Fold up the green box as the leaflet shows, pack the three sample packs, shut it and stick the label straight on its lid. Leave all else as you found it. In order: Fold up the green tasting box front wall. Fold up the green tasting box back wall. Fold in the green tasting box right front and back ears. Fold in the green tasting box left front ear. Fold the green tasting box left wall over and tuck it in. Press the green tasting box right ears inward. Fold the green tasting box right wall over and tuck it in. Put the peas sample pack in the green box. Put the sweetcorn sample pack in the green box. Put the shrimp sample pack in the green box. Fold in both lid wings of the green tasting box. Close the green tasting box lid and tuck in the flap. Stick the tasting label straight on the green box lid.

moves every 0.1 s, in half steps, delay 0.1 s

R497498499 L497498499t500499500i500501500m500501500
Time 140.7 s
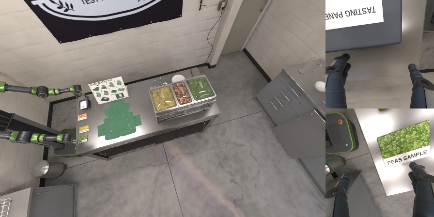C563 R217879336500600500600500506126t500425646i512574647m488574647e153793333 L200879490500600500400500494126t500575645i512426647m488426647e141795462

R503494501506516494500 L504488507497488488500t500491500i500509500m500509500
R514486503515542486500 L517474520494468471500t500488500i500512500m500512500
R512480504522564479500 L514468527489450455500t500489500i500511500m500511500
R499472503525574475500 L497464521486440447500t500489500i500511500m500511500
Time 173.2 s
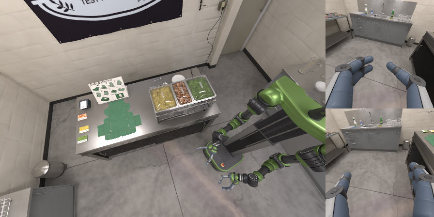C563 R569825294420541456452500588126t500425646i512574647m488574647e678819379 L601825235420541457452500588030t500524645i512477647m488477647e734819282

B538501457
B534501462
B530501466
B525501471
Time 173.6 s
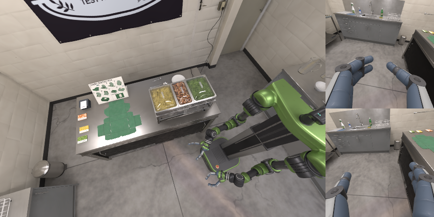C563 R550826304415541466463500593126t500425646i512574647m488574647e670819375 L575825241415541467464500593030t500524645i512477647m488477647e712819271

B520501476
B516501482
B512500487
B507500492
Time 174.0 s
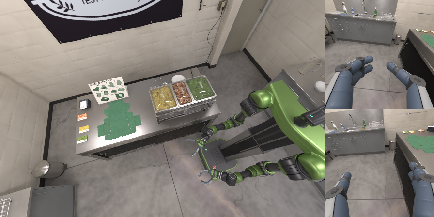C563 R542825311413541472469500595126t500425646i512574647m488574647e665819373 L562825247413541473470500595030t500524645i512477647m488477647e699819267

hold
B503500500
B507500500
B511501499
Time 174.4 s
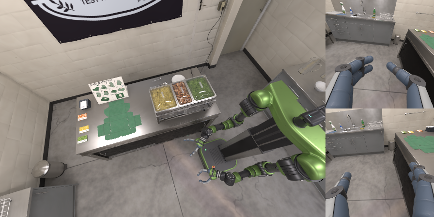C563 R540825312413540473470500596126t500425646i512574647m488574647e664819373 L560825247412540474471500596030t500524645i512477647m488477647e696819266

B515502498
B520502498
B525502498
B528502498
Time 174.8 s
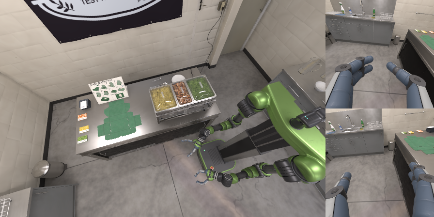C563 R533825310413540473471500596126t500425646i512574647m488574647e658819370 L553825245412541474472500596030t500524645i512477647m488477647e690819263

B531502497
B535502496
B539502496
B542503496
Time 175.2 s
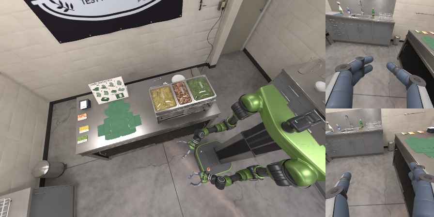C563 R520825306412540474472500596126t500425646i512574647m488574647e645819366 L538825242412540475473500596030t500524645i512477647m488477647e677819258

B545503496
B548503495
B551503495
B553504495
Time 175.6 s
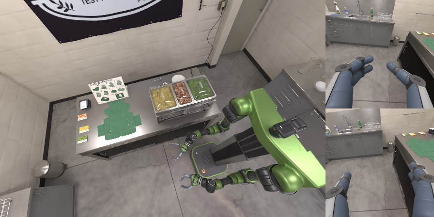C563 R500825301412540475473500596126t500425646i512574647m488574647e628819359 L518825236412541476474500597030t500524645i512477647m488477647e657819252

B556504495
B558503494
B559503494
B561504494
